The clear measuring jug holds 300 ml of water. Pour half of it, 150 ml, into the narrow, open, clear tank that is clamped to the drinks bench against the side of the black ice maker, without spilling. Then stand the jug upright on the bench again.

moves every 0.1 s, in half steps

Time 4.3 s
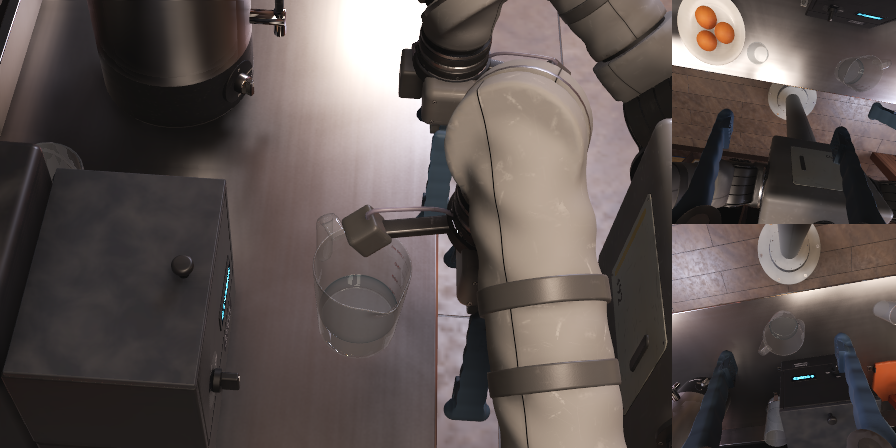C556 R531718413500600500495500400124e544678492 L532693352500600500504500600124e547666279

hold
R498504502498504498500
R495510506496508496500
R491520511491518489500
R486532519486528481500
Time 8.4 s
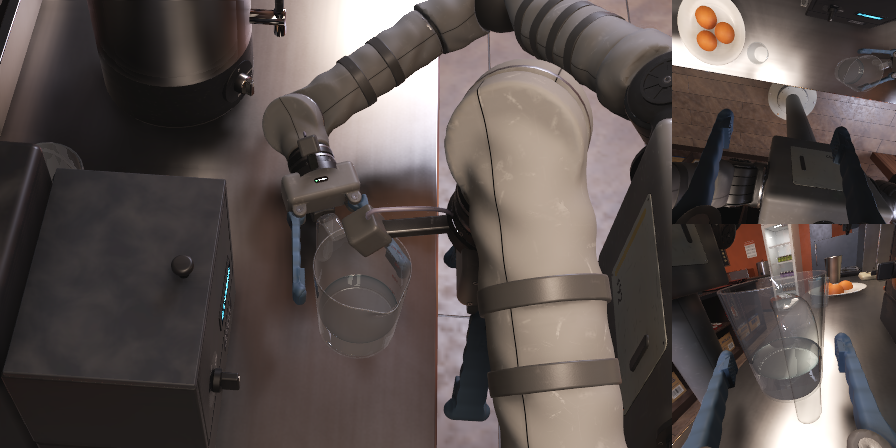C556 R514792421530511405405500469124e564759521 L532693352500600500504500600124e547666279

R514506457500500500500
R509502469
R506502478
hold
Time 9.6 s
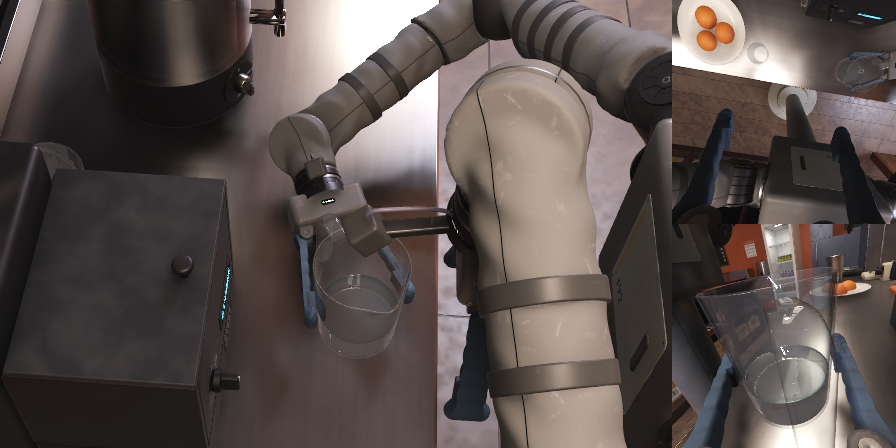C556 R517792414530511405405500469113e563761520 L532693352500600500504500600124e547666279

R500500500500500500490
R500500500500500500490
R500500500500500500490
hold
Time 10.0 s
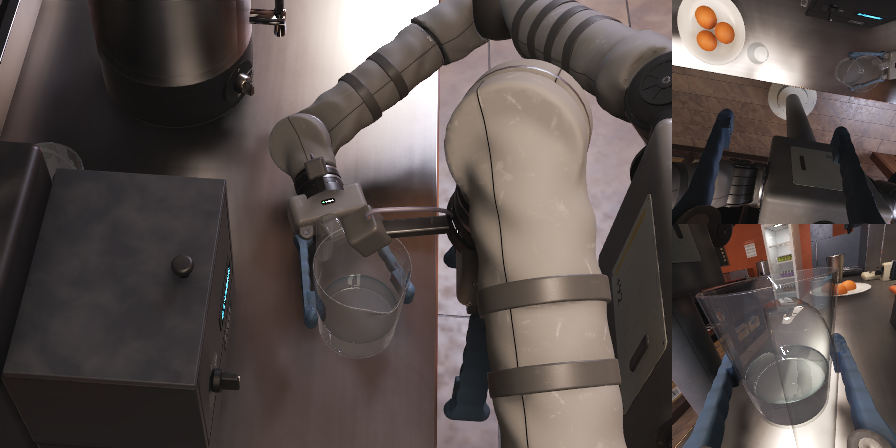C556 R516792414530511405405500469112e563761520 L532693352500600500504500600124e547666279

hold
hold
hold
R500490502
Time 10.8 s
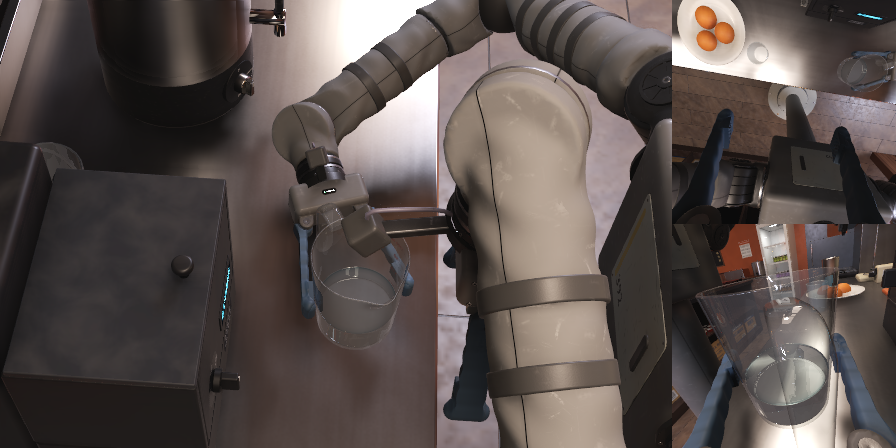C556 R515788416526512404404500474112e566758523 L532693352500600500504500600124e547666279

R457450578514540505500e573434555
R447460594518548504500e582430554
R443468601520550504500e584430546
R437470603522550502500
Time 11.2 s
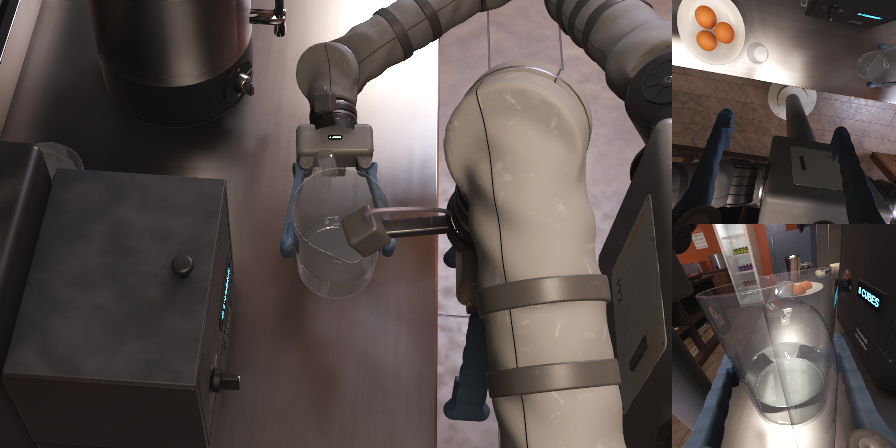C556 R507781431501522402400499499112e579747531 L532693352500600500504500600124e547666279

R433472602524548502500
R429470598528548501500
R425468594530546499500
R418464585530546497500
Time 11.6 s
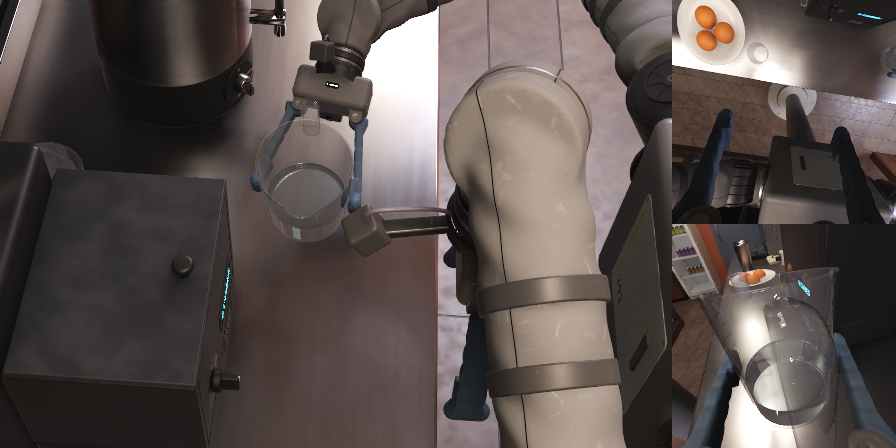C556 R496776447474537411404497526112e589738535 L532693352500600500504500600124e547666279

R415462579531546495500
R408462566531546493500
R405462554531548493500
R398464541529550491500
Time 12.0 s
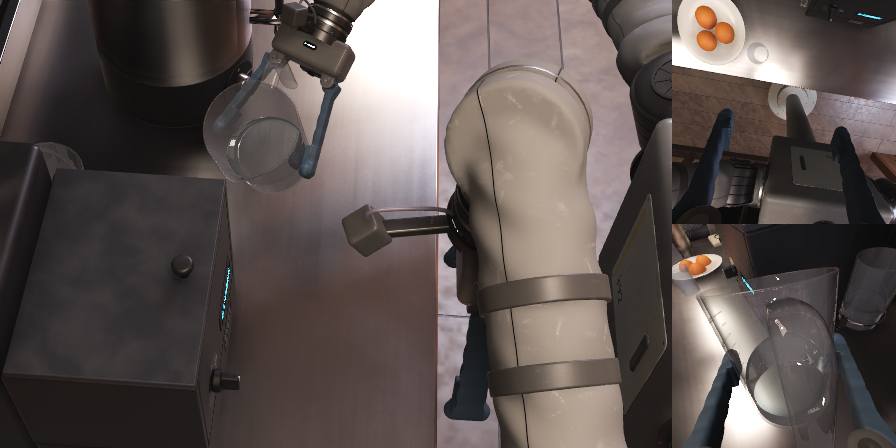C556 R481770460455553428414494550112e589734535 L532693352500600500504500600124e547666279

R395466531525550490500
R394468521523552488500e416482476
R392472512521552488500e404478469
R393476504519554488500e397476463
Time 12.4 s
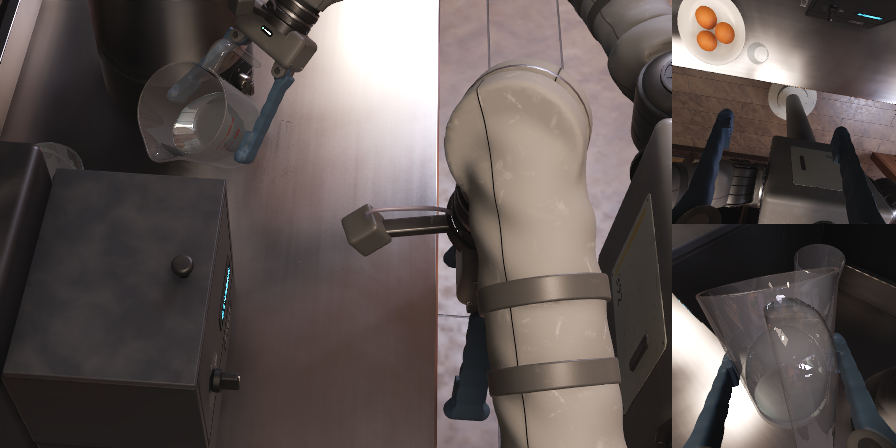C556 R463765464442566452431492572112e576731532 L532693352500600500504500600124e547666279

R398480501515552489500e396476454
R414486498511546491500
R432488496509536493500
R456494496507524495500
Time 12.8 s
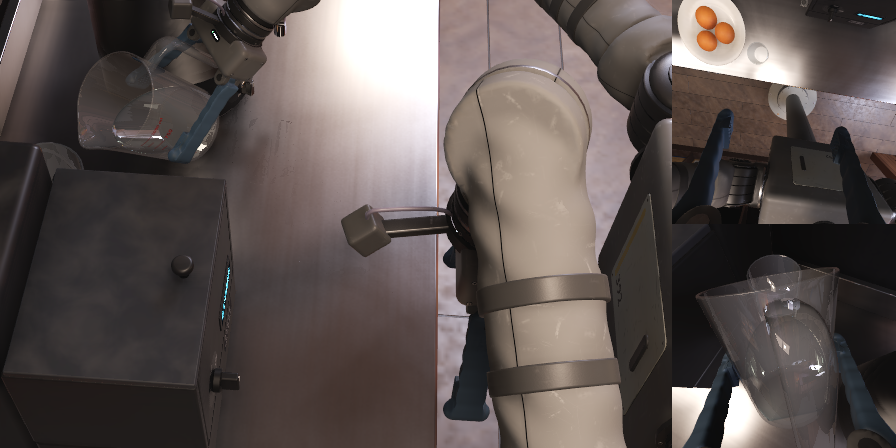C556 R448763465436572474453490587112e560728525 L532693352500600500504500600124e547666279

R472496497504516498500
R486498499
hold
hold
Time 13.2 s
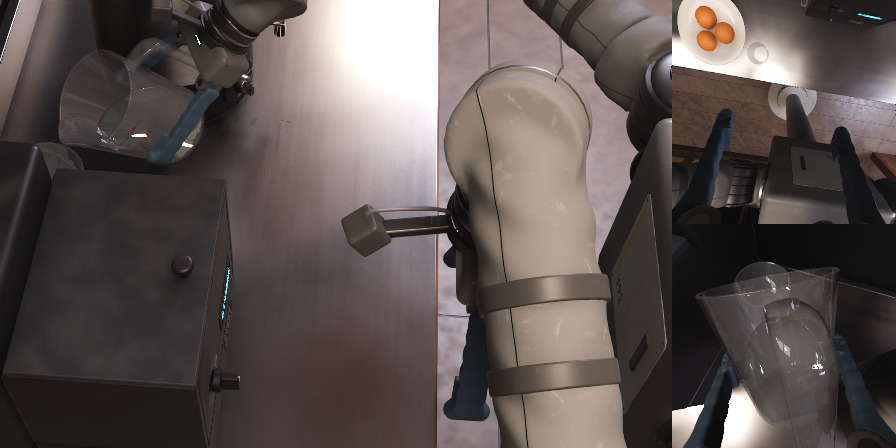C556 R444762464435573480459489590112e556727523 L532693352500600500504500600124e547666279

hold
R496496496502500496500
R491494493507500491500
R489490493512500483500
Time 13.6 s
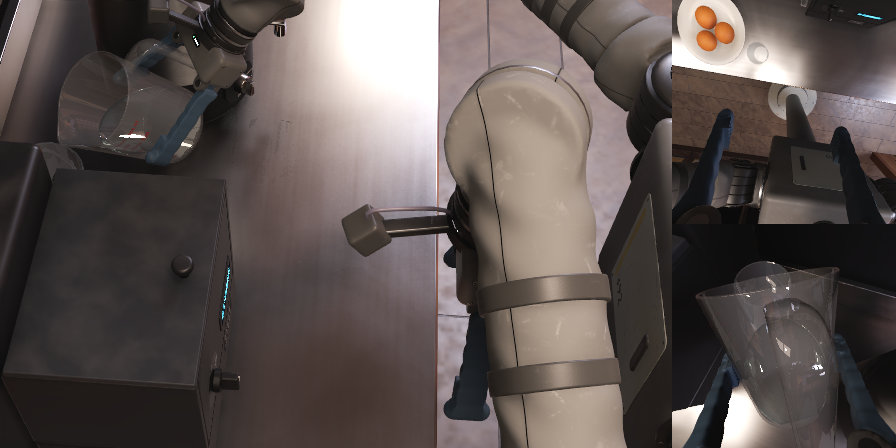C556 R444762464436575480459488590112e554726522 L532693352500600500504500600124e547666279

R493486493514500477500
R494480495518500474500
R494478495519500472500
R494478495519500472500
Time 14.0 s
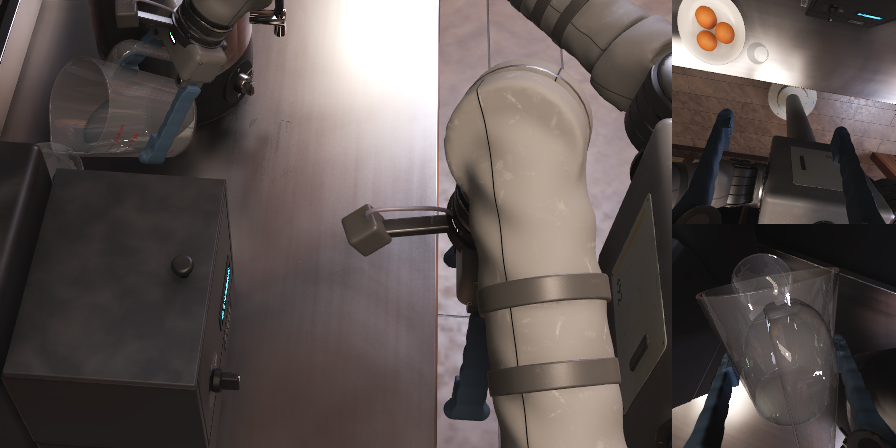C556 R442760463448585488456486589112e546719515 L532693352500600500504500600124e547666279

R494480495516500473500
R496480498516500479500
R496480498514500483500
R498480498511502485500
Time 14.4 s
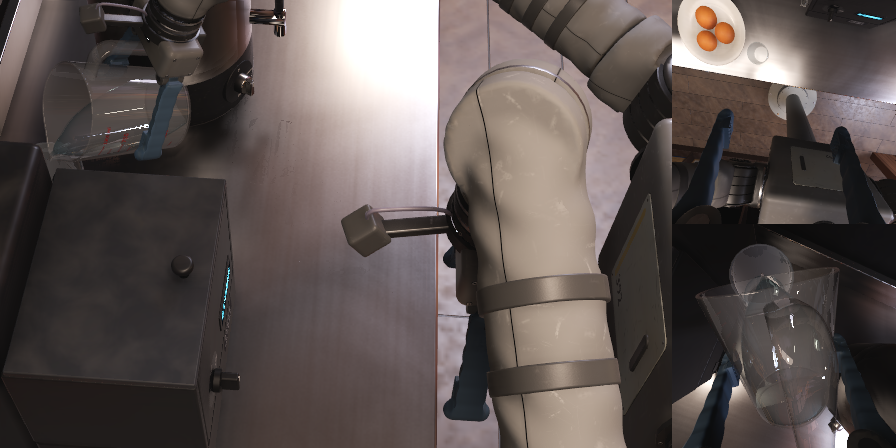C556 R441757462461592496454485588112e538712506 L532693352500600500504500600124e547666279

R500482498509502487500
R500482498507500489500
R500484500507500491500
R498486500505500490500
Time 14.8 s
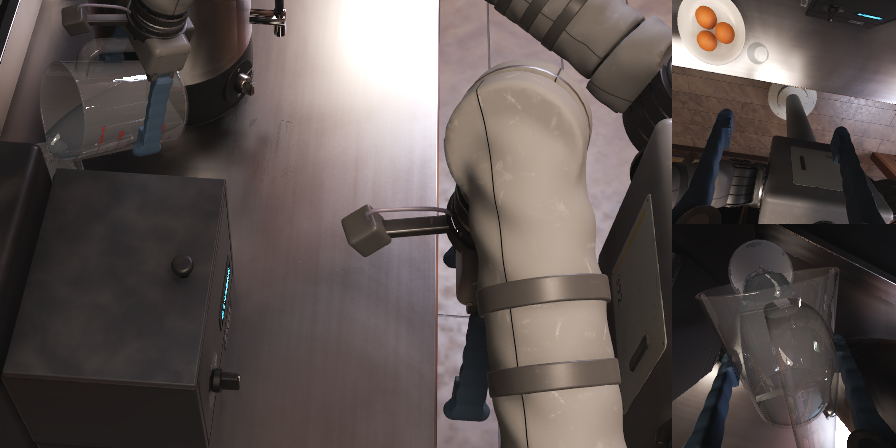C556 R441755462468595500453484587112e535707501 L532693352500600500504500600124e547666279

R498488500505500492500
R498490498505500492500
R500490498505500494500
R500492498504500496500
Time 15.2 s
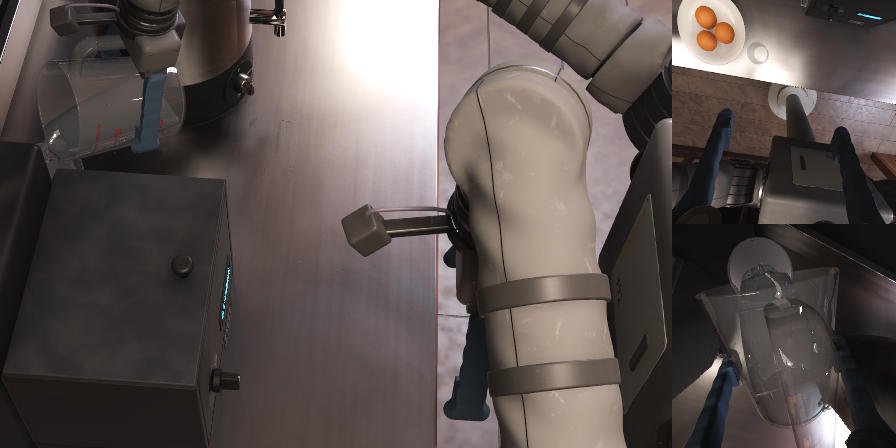C556 R441753462473596503452484587112e533705497 L532693352500600500504500600124e547666279

hold
R500494500502500498500
hold
hold
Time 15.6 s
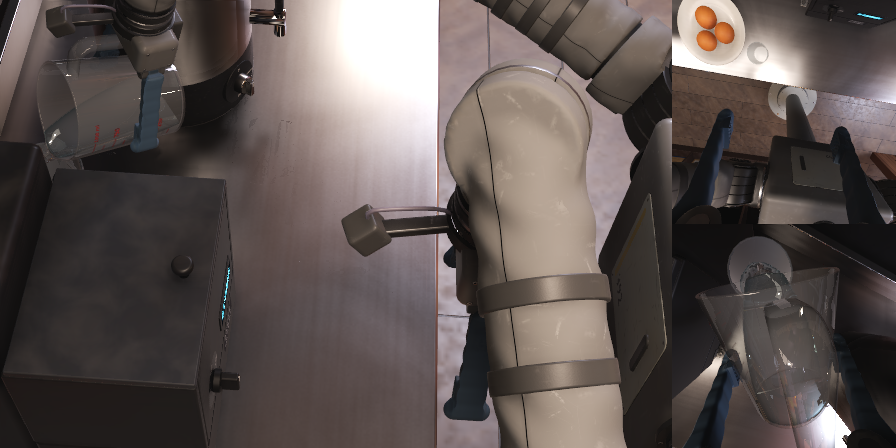C556 R441753462474596504452484586112e532704495 L532693352500600500504500600124e547666279

R500498500
hold
hold
hold
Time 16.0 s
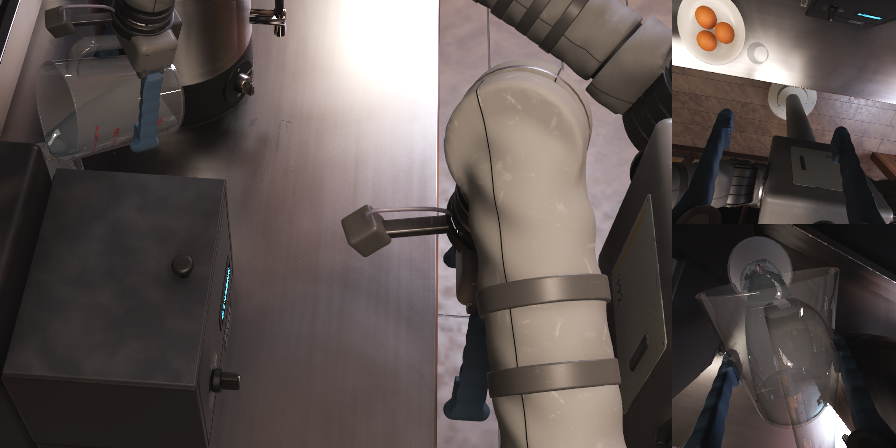C556 R441753462474596504452483586112e532703495 L532693352500600500504500600124e547666279

hold
hold
hold
hold
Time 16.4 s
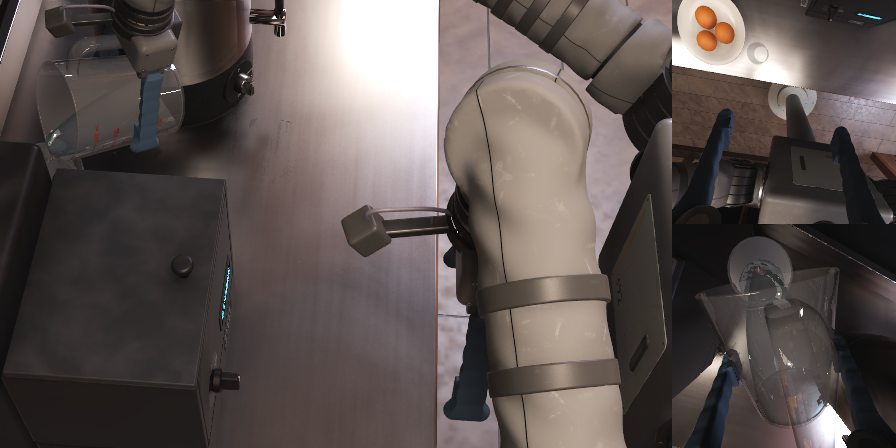C556 R441753462474596504452483586112e532704495 L532693352500600500504500600124e547666279

hold
R500504500498500504500
R502510502493500511500
R504524502486500521500
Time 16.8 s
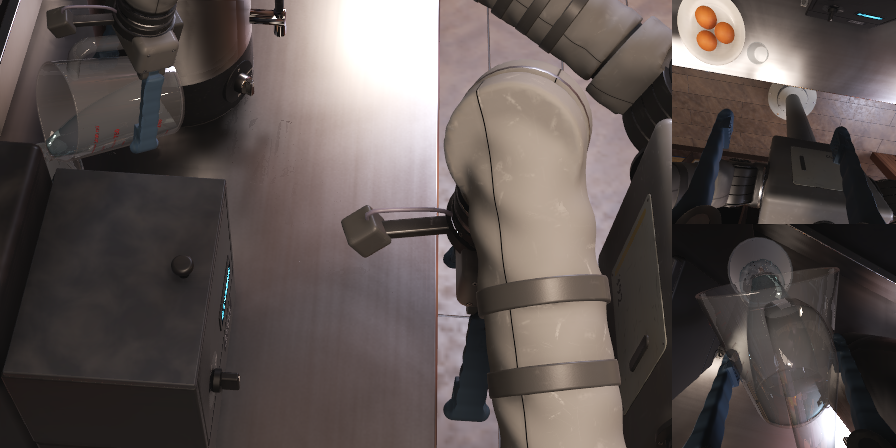C556 R441753462472596503452483586112e533705497 L532693352500600500504500600124e547666279

R506532505479500530500
R508534505475500538500
R510532505472500542500
R512526505472500542500
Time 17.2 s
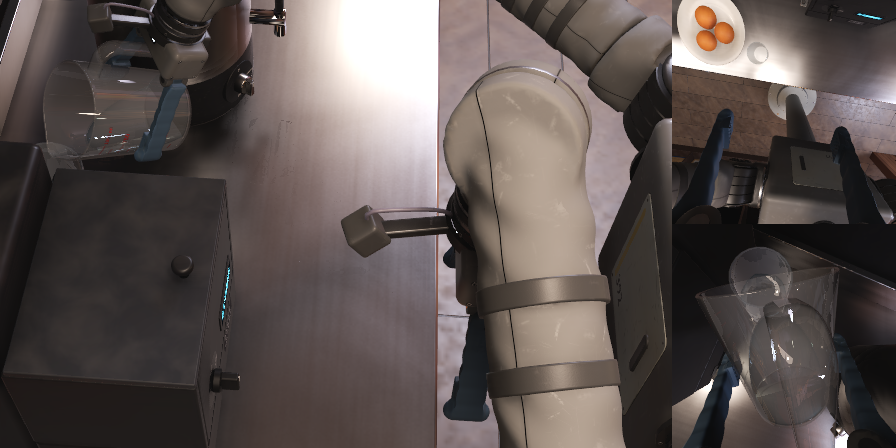C556 R442759463453588492456485589112e542716511 L532693352500600500504500600124e547666279

R510522505473500538500
R506514505479498530500
R504510502484498523500
hold
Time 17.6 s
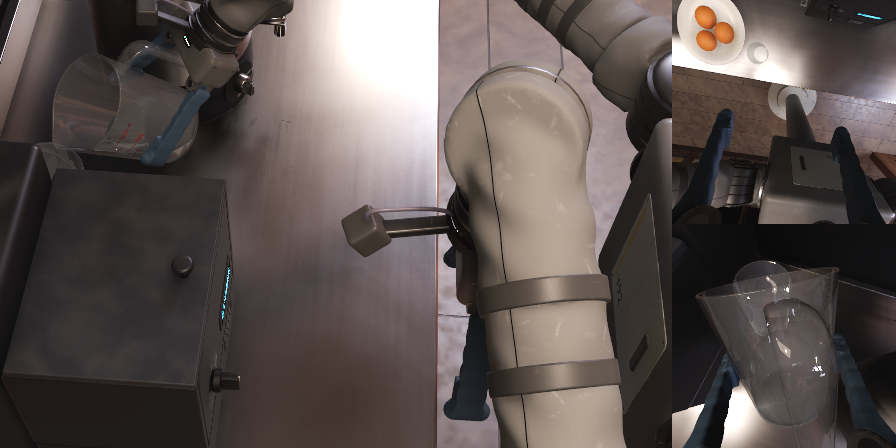C556 R443762463438577482458488590112e553726521 L532693352500600500504500600124e547666279

R502502498495500506500
hold
hold
hold
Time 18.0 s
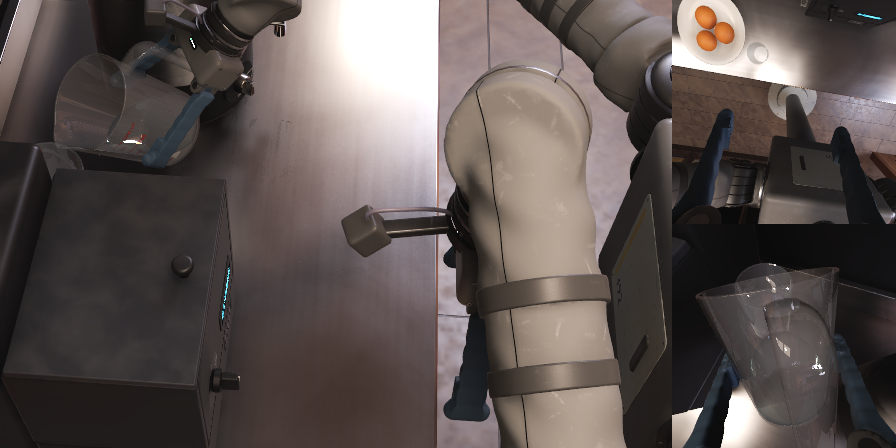C556 R443763463435574480459489590112e554727522 L532693352500600500504500600124e547666279

R508498501500496502500
R516500499498490504500
R532504497495480506500
R549510496493468507500
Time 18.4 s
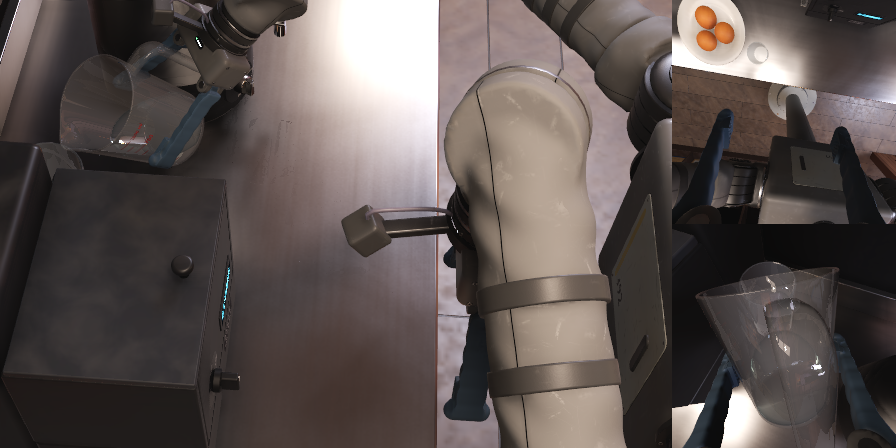C556 R445763463435572476454489588112e557728524 L532693352500600500504500600124e547666279

R567514494489458511500
R581516493487452513500
R589520490483450513500
R596522487481450512500
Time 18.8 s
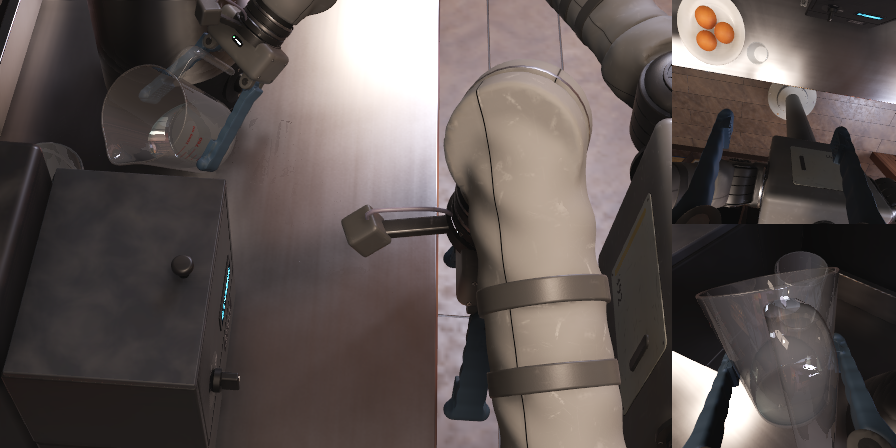C556 R458766462439566455434490575112e570732530 L532693352500600500504500600124e547666279

R598524485479450512500
R602528481477452514500
R605530473473454512500
R608534461471458511500
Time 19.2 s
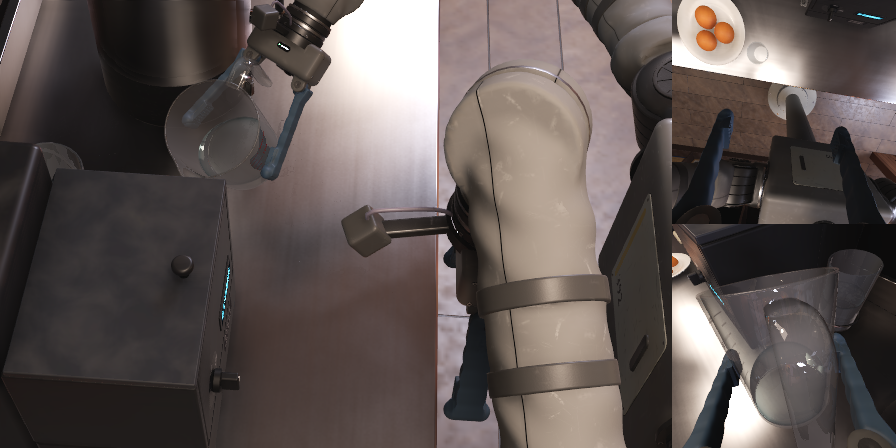C556 R474771458451554432417492555112e584735534 L532693352500600500504500600124e547666279

R609534450469462509500
R608534435467466507500
R603530421467470505500
R596528410467472505500
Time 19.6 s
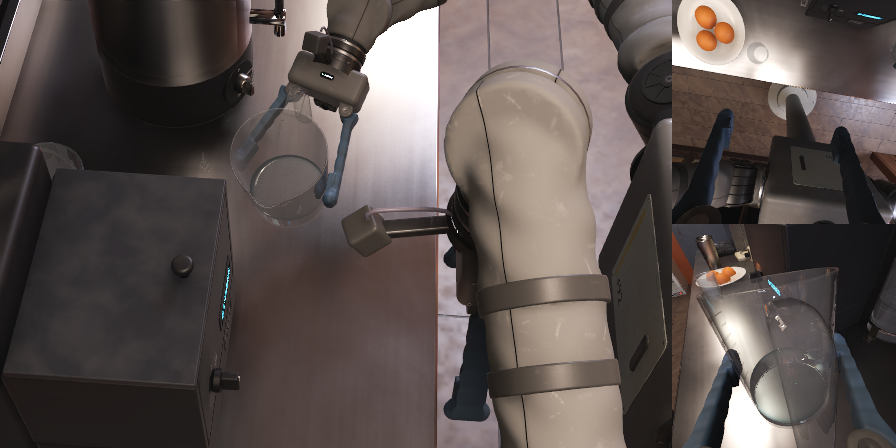C556 R492776448464538415407496538112e592738536 L532693352500600500504500600124e547666279

R589526400469474505500e496526496
R582524393472476503500
R576526386474476502500
R570530388478478502500
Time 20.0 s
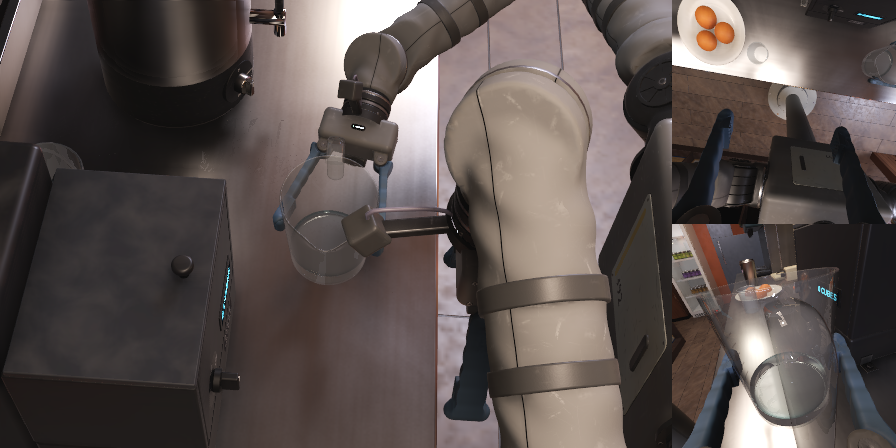C556 R506781430476521405403499524112e590743534 L532693352500600500504500600124e547666279

R557540401480480500500
R545546422486482501500
R527548448490488499500
R517544471496492500500
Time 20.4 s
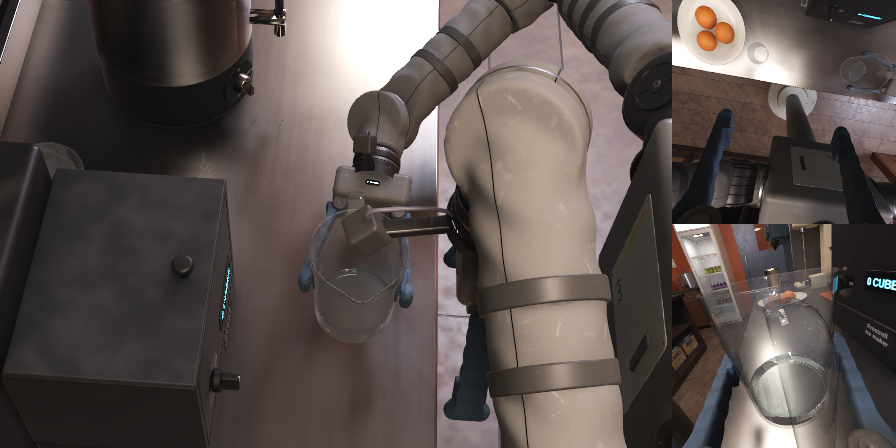C556 R514788416486511402401500514112e584754531 L532693352500600500504500600124e547666279

R507532489
R502520496
hold
hold
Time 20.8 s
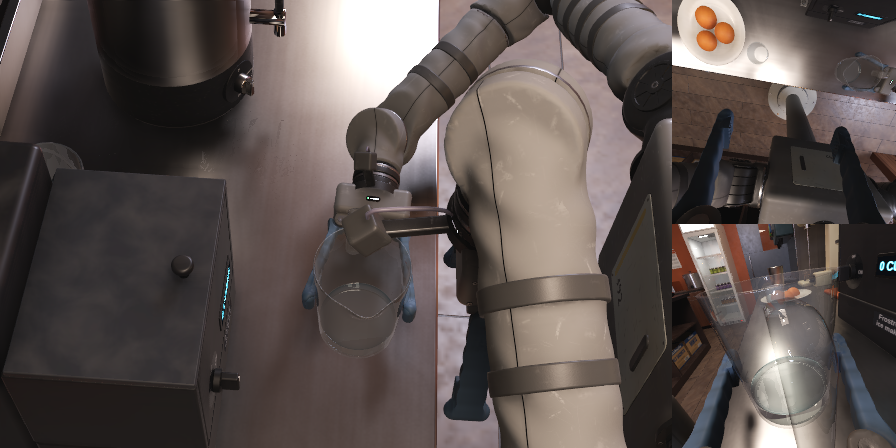C556 R515792414488511401401500512112e583757529 L532693352500600500504500600124e547666279

hold
R500502500500500500512
hold
hold
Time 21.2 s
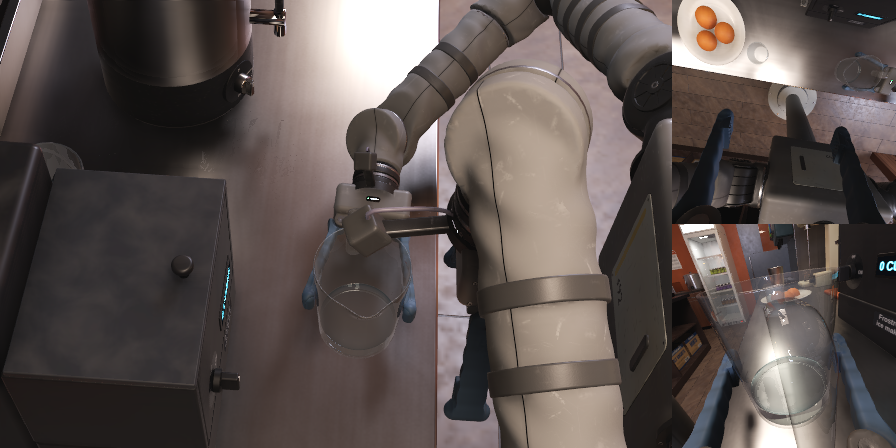C556 R515792414488510401401500512112e583757529 L532693352500600500504500600124e547666279

hold
hold
hold
R501500506
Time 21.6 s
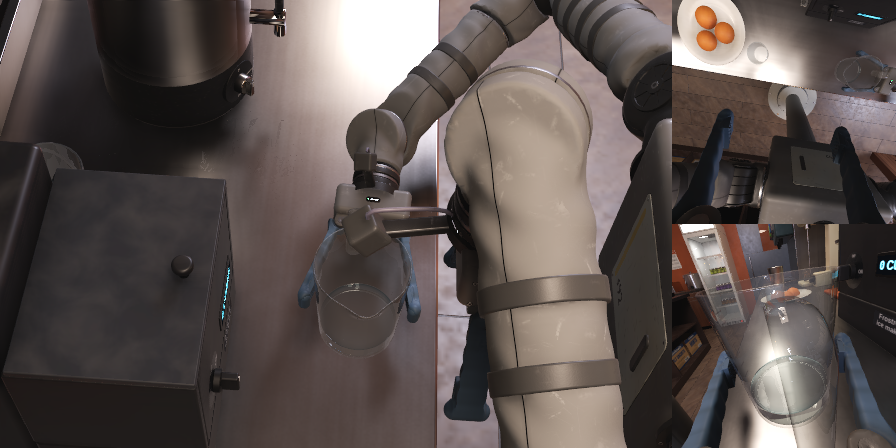C556 R515793414488511401401500512124e583757529 L532693352500600500504500600124e547666279

R503498516
R503496536
R507492561
R508490587
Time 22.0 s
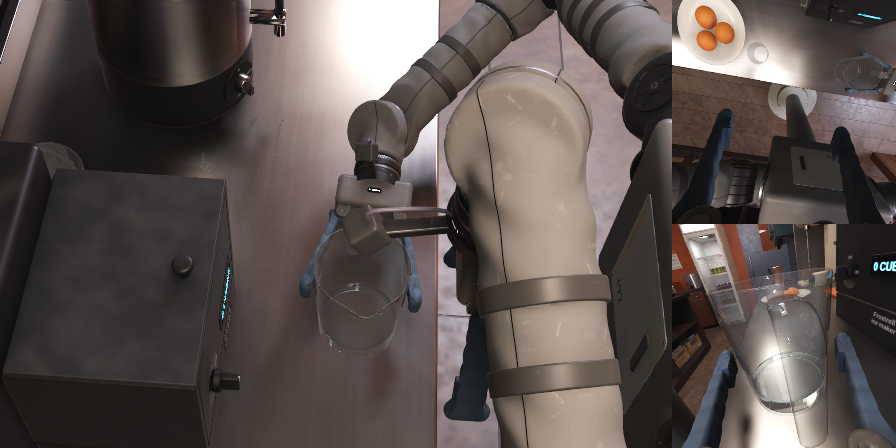C556 R516792419487511401401500513124e586755531 L532693352500600500504500600124e547666279

R513486606
R514480616
R513476620
R514466618
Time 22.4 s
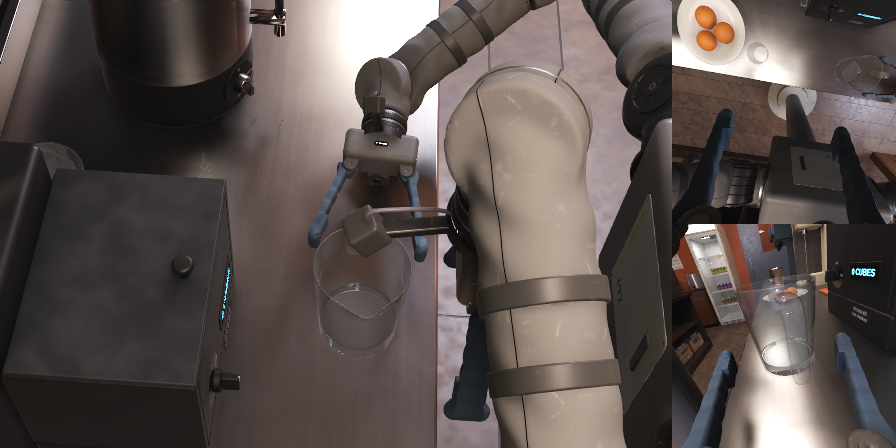C556 R518789438487511401401500513124e594746535 L532693352500600500504500600124e547666279

R512456610
R510450589
R506454563
R505468537
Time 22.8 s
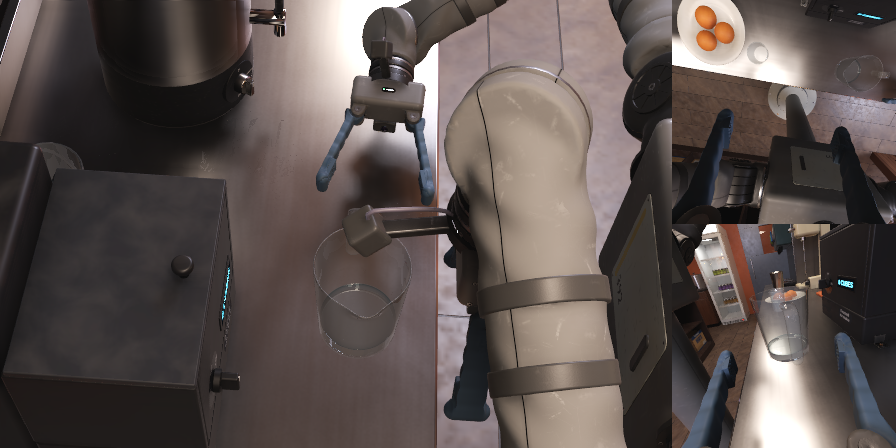C556 R520783453487511401401500513124e601737536 L532693352500600500504500600124e547666279

R501482516
hold
R500498500
hold
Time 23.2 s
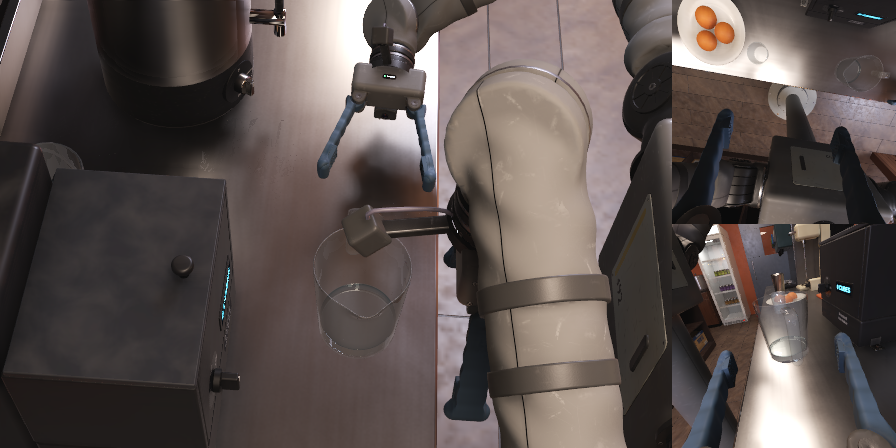C556 R520779456488511401401500513124e602735537 L532693352500600500504500600124e547666279

hold
hold
hold
hold
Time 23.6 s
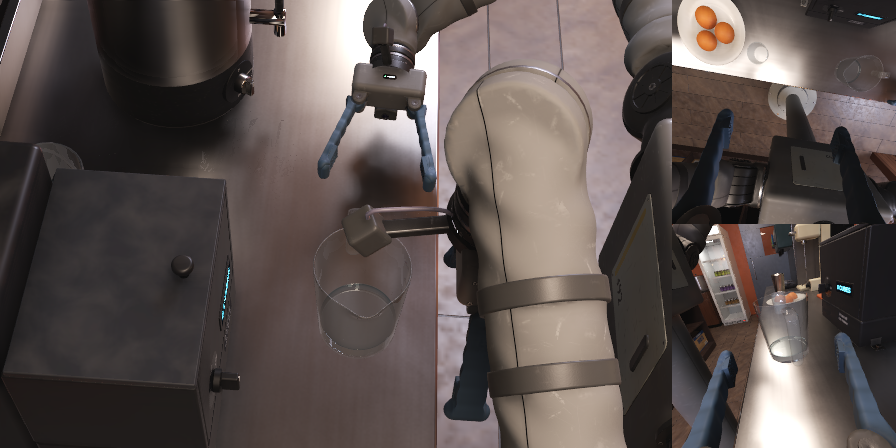C556 R521779456488511401401500512124e602735537 L532693352500600500504500600124e547666279

hold
hold
hold
hold
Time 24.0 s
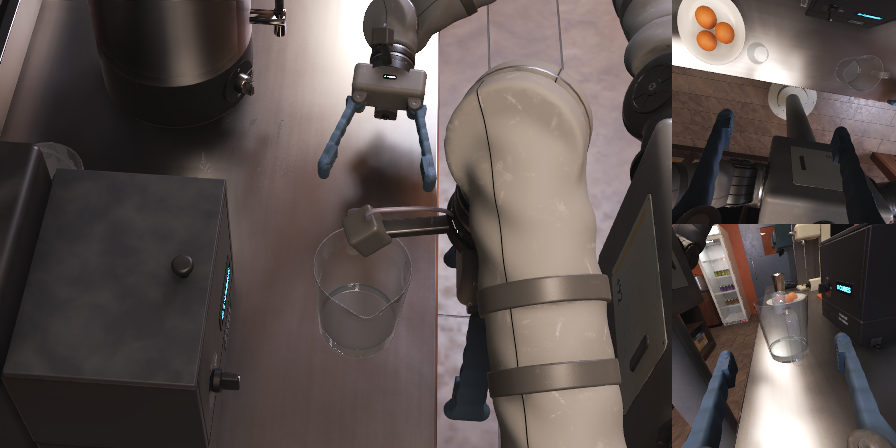C556 R521779456488511401401500512124e602735537 L532693352500600500504500600124e547666279

hold
hold
hold
hold
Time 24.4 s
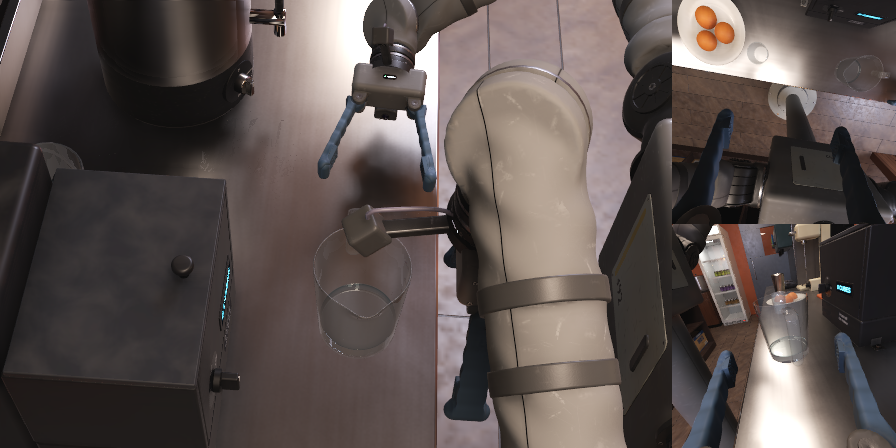C556 R521779456488511401401500512124e602735537 L532693352500600500504500600124e547666279

done
